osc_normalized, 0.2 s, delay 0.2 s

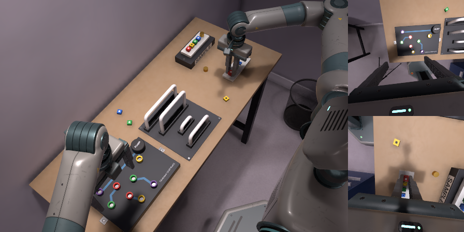R 478 -465 41, 0 0 -100, 100 -10 0, 18. L 511 237 265, 0 0 -100, 0 -100 0, 128. Base. Camera 179 386 1065, 32 -44 -84, -85 -52 -6

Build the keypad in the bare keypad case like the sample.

[-0.001, 0.002, -0.030, 0.000, 0.000, 0.000, 1.00, -0.001, 0.003, 0.000, 0.000, 0.000, 0.000, -1.00, 0.000, 0.000, 0.000]
